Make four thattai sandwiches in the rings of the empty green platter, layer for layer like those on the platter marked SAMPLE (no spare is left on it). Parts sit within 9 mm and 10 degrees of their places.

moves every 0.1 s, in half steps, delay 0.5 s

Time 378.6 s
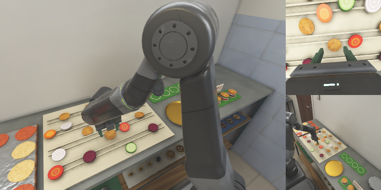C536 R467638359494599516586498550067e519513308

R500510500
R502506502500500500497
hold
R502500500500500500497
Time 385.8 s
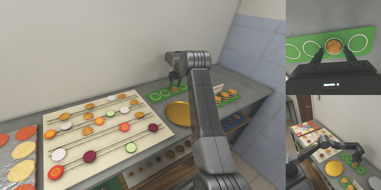C536 R562639467500600500586500552067e554553379

R400494467500492500500
R400498467500494498500
R400498467498494498500
R400498469498492500500
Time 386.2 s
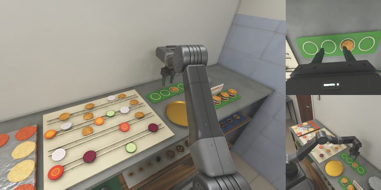C536 R546632462501600499583500556062e547548374

R400498469500492500500
R400498467500492500500
R400500467498492500500
R400502469498492498500
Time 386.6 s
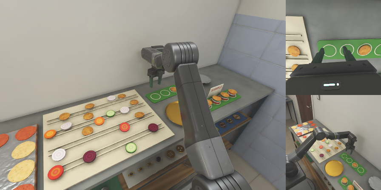C536 R521632455502600498579500561062e533545368

R402506469498492498500
R406512470498494500500
R413514471498494500500
R430518477500494500500
